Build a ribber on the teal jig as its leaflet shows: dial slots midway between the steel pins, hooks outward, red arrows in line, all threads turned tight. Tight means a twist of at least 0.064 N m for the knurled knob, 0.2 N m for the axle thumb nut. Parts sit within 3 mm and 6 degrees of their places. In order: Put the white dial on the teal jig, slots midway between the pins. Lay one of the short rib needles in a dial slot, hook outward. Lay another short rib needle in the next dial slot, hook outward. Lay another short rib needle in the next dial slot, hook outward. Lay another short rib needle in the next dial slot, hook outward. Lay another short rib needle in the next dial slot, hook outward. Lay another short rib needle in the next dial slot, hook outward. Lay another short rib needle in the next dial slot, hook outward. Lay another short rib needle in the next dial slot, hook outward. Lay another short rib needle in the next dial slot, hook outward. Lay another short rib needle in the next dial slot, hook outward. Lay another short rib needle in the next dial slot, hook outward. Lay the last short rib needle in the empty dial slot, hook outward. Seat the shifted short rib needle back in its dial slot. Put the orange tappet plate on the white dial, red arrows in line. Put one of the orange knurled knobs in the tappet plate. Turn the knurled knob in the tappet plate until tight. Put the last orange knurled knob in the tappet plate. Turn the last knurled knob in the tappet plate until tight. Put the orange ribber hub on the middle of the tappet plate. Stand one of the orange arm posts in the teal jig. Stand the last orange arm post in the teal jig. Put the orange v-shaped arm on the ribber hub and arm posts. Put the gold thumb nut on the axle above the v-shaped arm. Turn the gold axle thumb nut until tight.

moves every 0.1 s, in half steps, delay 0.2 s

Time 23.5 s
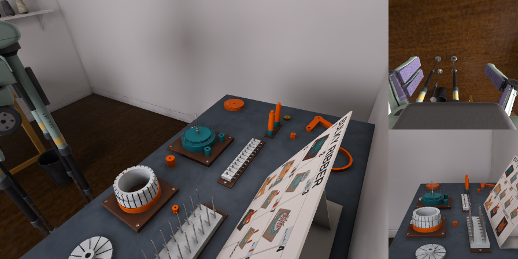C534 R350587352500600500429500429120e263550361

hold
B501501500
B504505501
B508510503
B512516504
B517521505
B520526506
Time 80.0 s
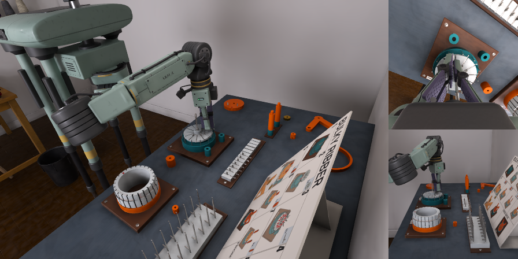C534 R502609414505600499485500401001e428563361

hold
hold
R500500500500498500500
R500500500500496500500
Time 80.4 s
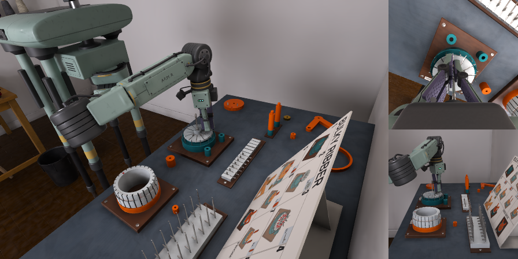C534 R502609413505600499485500401001e427564361

R500500500500496500500
hold
hold
R500500500500502500500
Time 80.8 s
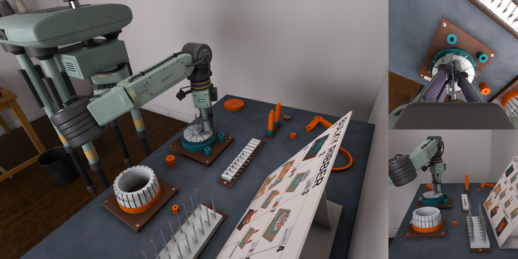C534 R502609413505600499487500401001e427564361

hold
hold
R500502500
R500504500
R500504500
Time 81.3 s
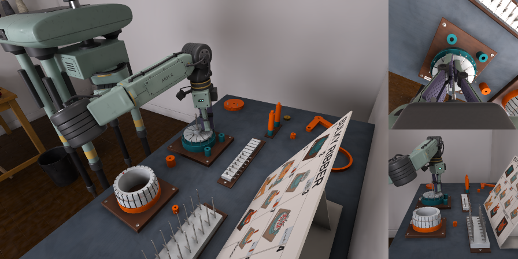C534 R502609413505600499486500401001e427564361

R500504500
hold
hold
hold
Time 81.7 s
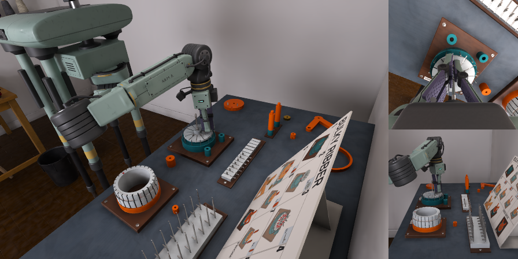C534 R502610413505600499486500401001e427565361

R500500500500502500510
hold
R500498500
R500494500
R506490495501502502500
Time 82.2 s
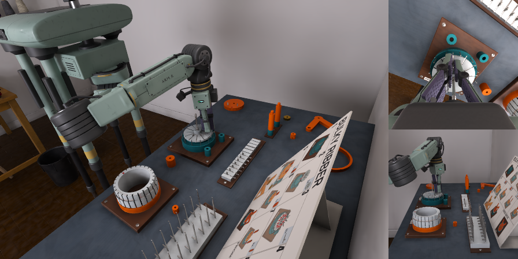C534 R502610413505600499485500401010e427564361

R519482484501508502492
R538486468501520502500
R560502449501532502500e526486507
R575518435502538504500
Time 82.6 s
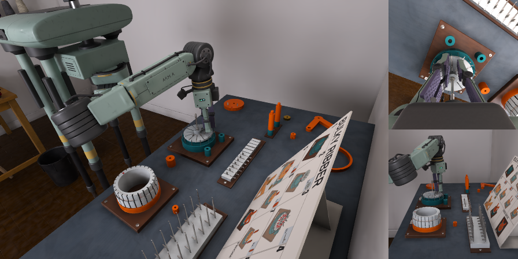C534 R505607411504600499481500402011e429563362

R579522430502540504500
R577524434501540502500
R574528437499538503500e547506510
R560534449498532501500e537508508
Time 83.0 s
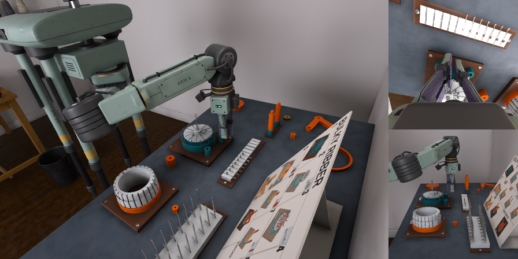C534 R520610397501600500455501411006e438564363

R534540470499518498500e519516502
R513536489499506498500e505518497
R504524498e501510497
R500510500
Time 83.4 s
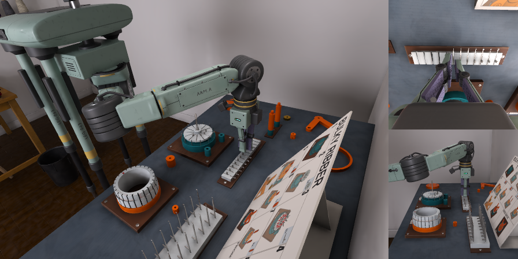C534 R530617389500600500440500420006e444565364

R500506500
hold
hold
hold
